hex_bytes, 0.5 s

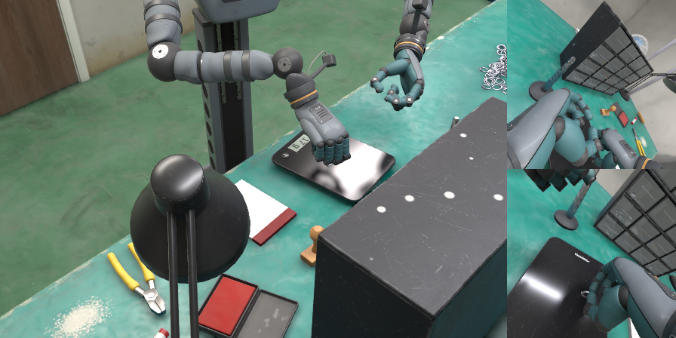R 131 769 884, 3 100 -4, 65 -5 -75, 0, tips 18 40 106, 19 54 108, 6 44 74, -10 40 66, -21 39 59. L 228 643 930, -82 19 -53, -56 -22 79, 4, tips 17 -33 107, 18 -62 108, 6 -44 74, -10 -40 66, -21 -39 59. Camera 1581, -2 66 75, 100 3 0

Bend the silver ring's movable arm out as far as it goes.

8037FF804800800800FFF8148AC79281F76478E8027FD7C28017FF7B780C7FD7D0800800800800800800F2F800800800800800800800800800800800800800800800
